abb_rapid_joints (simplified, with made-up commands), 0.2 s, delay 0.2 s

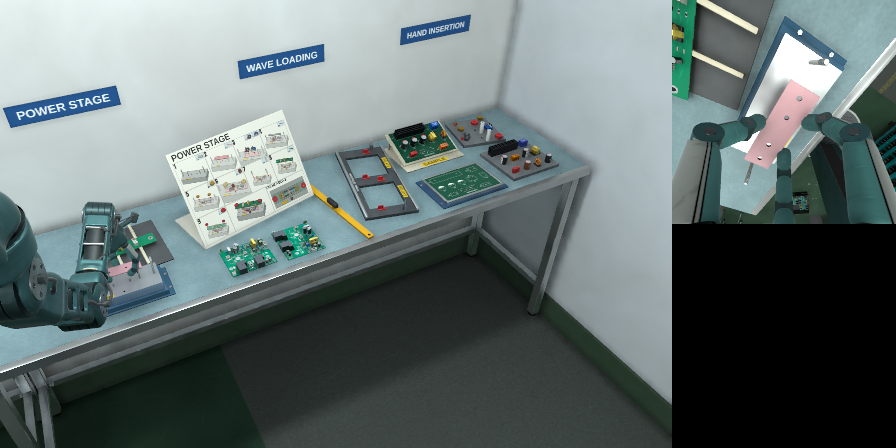R joints -54 32 71 13 -65 160, 384 450 100, 0 0 -100, -31 -95 0, 47, tips 0 -33 152, 28 16 152, -27 15 152. Torso joints 741. Base. Camera 4 -751 1145, 55 55 -62, 71 -71 -1
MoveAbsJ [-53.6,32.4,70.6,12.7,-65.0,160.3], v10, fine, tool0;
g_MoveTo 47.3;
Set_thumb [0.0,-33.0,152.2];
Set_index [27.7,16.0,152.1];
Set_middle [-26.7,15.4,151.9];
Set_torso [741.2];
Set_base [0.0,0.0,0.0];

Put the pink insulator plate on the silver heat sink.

MoveAbsJ [-53.6,32.4,70.2,12.7,-64.6,160.2], v10, fine, tool0;
g_MoveTo 32.4;
Set_thumb [0.0,-26.3,150.3];
Set_index [25.7,11.0,150.7];
Set_middle [-23.9,10.5,151.1];
